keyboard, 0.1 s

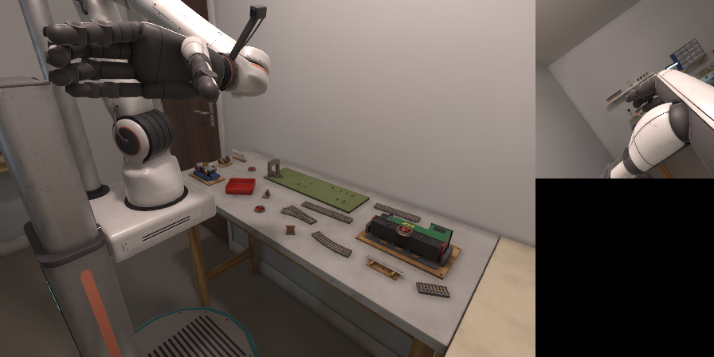R -148 16 350, 4 14 -99, -94 -33 -9, 136, tips 21 -15 175, 30 148 177, 6 149 178, -18 150 173, -40 147 146. Camera 1376, -1 42 91, 100 2 0

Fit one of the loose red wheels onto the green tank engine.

> s1 index -1 0 0 middle 0 -2 0
